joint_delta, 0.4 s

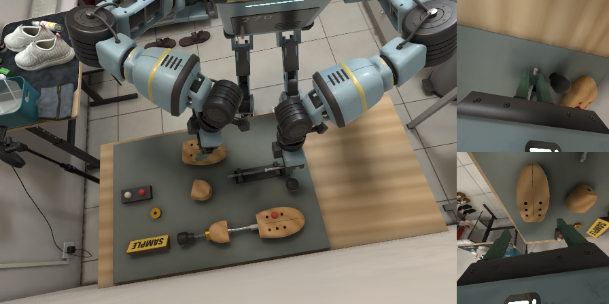R joints 145 34 -113 105 -84 102 146, 498 -247 120, -1 -46 -89, 98 15 -9, 94. L joints 136 8 -114 87 -89 67 -5, 565 3 31, 24 2 -97, 97 10 24, 15. Torso joints 332. Base. Camera 793 -101 787, -35 -8 -93, 4 99 -10

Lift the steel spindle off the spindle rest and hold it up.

R499500500500500500501500 L519501497510517500502485 B500500500
